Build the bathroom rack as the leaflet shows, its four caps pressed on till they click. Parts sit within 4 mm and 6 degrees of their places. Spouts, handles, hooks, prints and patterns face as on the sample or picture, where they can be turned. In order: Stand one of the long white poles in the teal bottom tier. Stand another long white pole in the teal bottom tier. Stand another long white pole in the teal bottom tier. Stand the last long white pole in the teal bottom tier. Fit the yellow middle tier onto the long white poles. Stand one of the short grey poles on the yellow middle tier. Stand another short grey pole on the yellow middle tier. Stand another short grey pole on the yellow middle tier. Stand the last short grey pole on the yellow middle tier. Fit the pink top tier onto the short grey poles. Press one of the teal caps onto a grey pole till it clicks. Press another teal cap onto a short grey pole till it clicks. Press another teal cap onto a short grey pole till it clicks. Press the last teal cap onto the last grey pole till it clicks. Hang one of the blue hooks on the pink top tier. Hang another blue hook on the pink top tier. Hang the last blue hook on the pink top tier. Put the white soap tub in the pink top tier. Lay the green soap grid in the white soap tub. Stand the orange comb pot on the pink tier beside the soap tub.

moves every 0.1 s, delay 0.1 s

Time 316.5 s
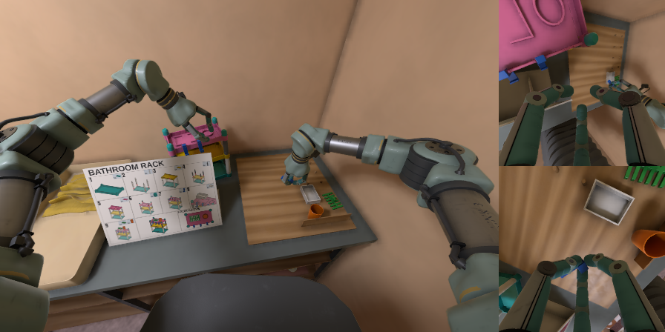C544 R543632368500598520502520402007t500491647i510506646m488508646e594561311 L463586381551584520562448559030t500523647i520488647m480488647e398552311 E502543

R462447479515496509500t500506497i495496497m506493496 L532493460498490480500e480534483
R461449478515496509500t500505497i496497498m505493496 L533494460498490480500e485537484
R460450478515496509500i497497499e499489501 L534495462498490480500e490536486
R459450478515497509500 L534497466498490481500
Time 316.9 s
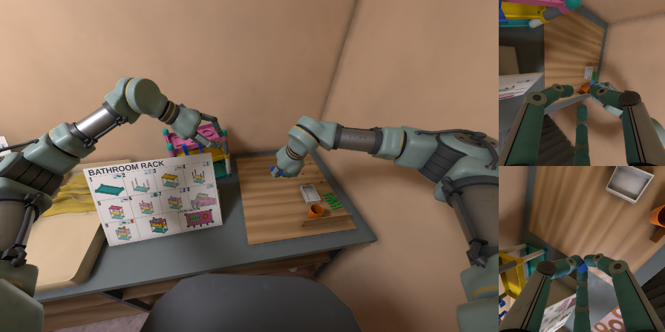C544 R529614362488592538504538408007t500491647i510506646m488507646e599554308 L475584367567570526540437567030t500523647i520488647m480488647e389563305 E502543

R460454480514497508500i495497497m505497497 L532499472498491483500
R462458483513497508500 L529502480499493486500
R466466487511497506500 L524503488499494490500
R470475492509498505500 L519505495500497493500
